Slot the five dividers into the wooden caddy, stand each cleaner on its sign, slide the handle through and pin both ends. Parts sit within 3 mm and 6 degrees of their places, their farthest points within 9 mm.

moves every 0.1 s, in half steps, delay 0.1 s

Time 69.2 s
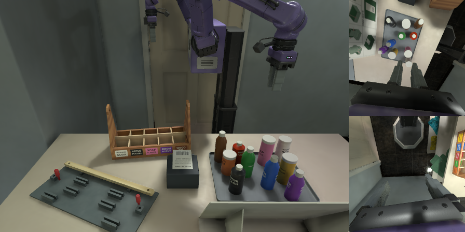C530 R468556584500600500512500401094e507488657 L583569422500600500496500600025e521488472

L510518491500496494540e490516478
L519540480501492487540e476538453
R500498500 L530568467501488481540e464568423
L539588454501484475512e468582414
L548602447504482470500
L553610446503480466500
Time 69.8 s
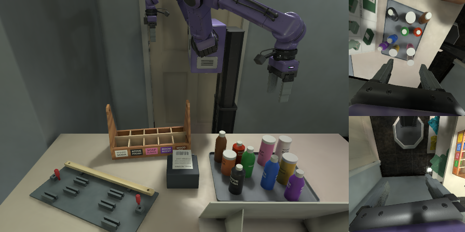C530 R468556584500600500512500401094e507488657 L588580416510599501490500599070e517500459

L554614448505478465500
L554616448505478465500
L552616448505480465500
L548614449505482467500
L538608458505484474500
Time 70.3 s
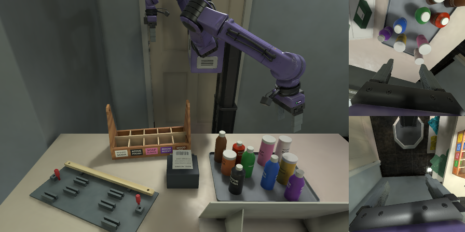C530 R468556584500600500512500401094e507488657 L599602406532594509475499597070e518519445

L529596469503488481500
L518576483
L508554492
L503532497
L498516499
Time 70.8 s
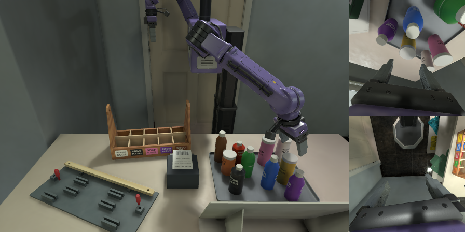C530 R468556584500600500512500401094e507488657 L603619401541590513469500595070e522531440

R501500502 L498506499500500500500
hold
L500500500
hold
hold
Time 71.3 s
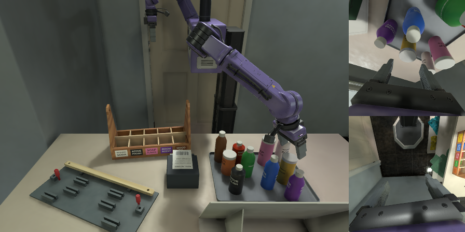C530 R468556584500600500512500401094e507488658 L603620401541590513469500595070e523531440

hold
L502514499
L504532501
R500500500 L504550501
L504560501
L502564499
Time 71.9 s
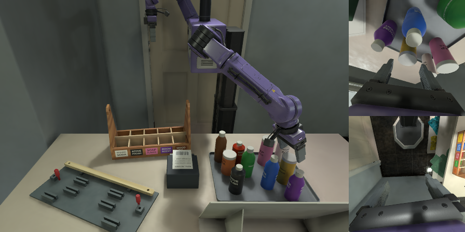C530 R468556584500600500512500401094e507488658 L604626401541590514469500595070e525534439

L502558499
L501542502
R500500500
hold
hold
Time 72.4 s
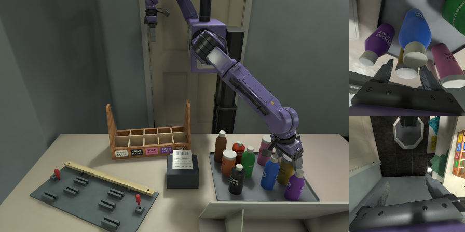C530 R468556584500600500512500401094e507488657 L604634401541590514469500595070e527538437

hold
L500500500500500500460
L500500500500500500460
L500500500500500500460
L500500500500500500490
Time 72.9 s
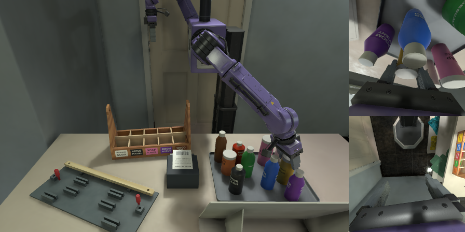C530 R468556584500600500512500401094e507488657 L604634401541590514469500595051e527538437

L500492500500500500490
L500456500500500500490
L500414500
L500380500
L498364501
L490356503
